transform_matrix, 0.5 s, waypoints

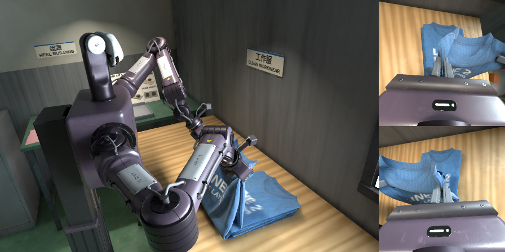R 481 -162 279, 52 37 -77, 31 -92 -23, 6. L 450 51 280, 61 -19 -77, -1 -97 23, 6. Base. Camera 158 -858 842, 18 88 -44, 97 -23 -6
right matrix: 0.797 0.315 0.516 0.481 0.128 -0.922 0.366 -0.162 0.591 -0.226 -0.775 0.279; gripper: 0.006
left matrix: 0.796 -0.015 0.605 0.450 0.128 -0.973 -0.193 0.051 0.591 0.231 -0.772 0.280; gripper: 0.006
base: 0.000 0.000 0.000

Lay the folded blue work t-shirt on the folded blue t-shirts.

right matrix: 0.797 0.312 0.517 0.512 0.125 -0.923 0.365 -0.158 0.591 -0.226 -0.774 0.247; gripper: 0.005
left matrix: 0.795 -0.008 0.607 0.480 0.138 -0.971 -0.194 0.056 0.591 0.238 -0.771 0.247; gripper: 0.004
